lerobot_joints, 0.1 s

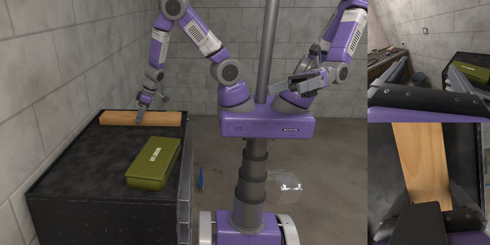R joints 75 13 -25 134 119 12 -123, -11 -556 29, 0 -34 -94, -100 0 0, 89. L joints -23 13 -13 145 131 56 -12, 406 -38 306, 58 -81 -7, -78 -53 -33, 94. Torso joints 345. Camera 1139 -278 536, -91 -6 -42, -6 100 0
{"right_j1.pos": 74.8, "right_j2.pos": 13.2, "right_j3.pos": -25.1, "right_j4.pos": 133.6, "right_j5.pos": 119.2, "right_j6.pos": 11.8, "right_j7.pos": -123.3, "right_grip.pos": 95, "left_j1.pos": -23.3, "left_j2.pos": 13.2, "left_j3.pos": -12.7, "left_j4.pos": 145.0, "left_j5.pos": 130.6, "left_j6.pos": 56.2, "left_j7.pos": -11.7, "left_grip.pos": 100, "t1.pos": 345.1}

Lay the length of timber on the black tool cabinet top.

{"right_j1.pos": 76.2, "right_j2.pos": 11.7, "right_j3.pos": -23.5, "right_j4.pos": 133.7, "right_j5.pos": 115.5, "right_j6.pos": 10.7, "right_j7.pos": -120.4, "right_grip.pos": 84, "left_j1.pos": -23.3, "left_j2.pos": 13.1, "left_j3.pos": -12.8, "left_j4.pos": 145.0, "left_j5.pos": 130.5, "left_j6.pos": 56.2, "left_j7.pos": -11.6, "left_grip.pos": 100, "t1.pos": 345.0}
